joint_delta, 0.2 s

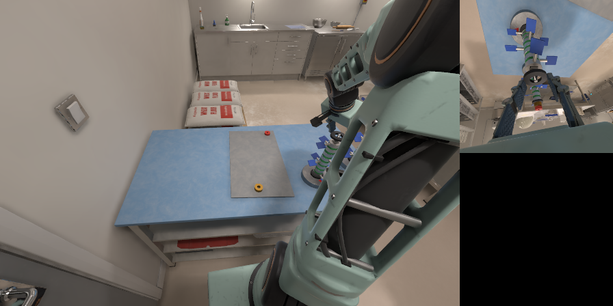R joints 35 9 4 112 -37 35 61, 441 -359 285, 23 -53 -82, 92 40 0, 51. Torso joints 341. Base. Camera 0 123 680, 70 -10 -71, -15 -99 0

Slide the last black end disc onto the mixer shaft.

R495508494511483483520497 B500500500
